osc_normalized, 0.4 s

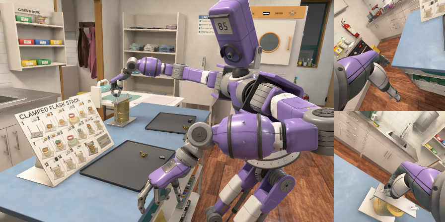R 626 -536 212, 0 0 -100, 88 -48 0, 6, tips 15 33 124, 15 64 124, 7 45 63, -10 42 56. L 464 394 104, 0 0 -100, -98 -21 0, 96, tips 15 9 124, 24 -102 125, 6 -102 125, -10 -40 66. Base. Camera 557 950 536, -17 -95 -28, -99 16 4

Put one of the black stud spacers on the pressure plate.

[-0.002, 0.011, -0.031, 0.000, 0.000, 0.000, 1.00, -0.012, 0.006, 0.000, 0.000, 0.000, 0.000, 0.000, 0.000, 0.000, 0.000, 0.006, 0.000, 0.000, 0.000, 0.000, 0.000, 0.000, 0.000, -1.00, 0.000, 0.000, 0.000, 0.000, 0.000, 0.000, 0.000, 0.000, 0.000, 0.000, 0.000, 0.000, 0.000, 0.000, 0.000]
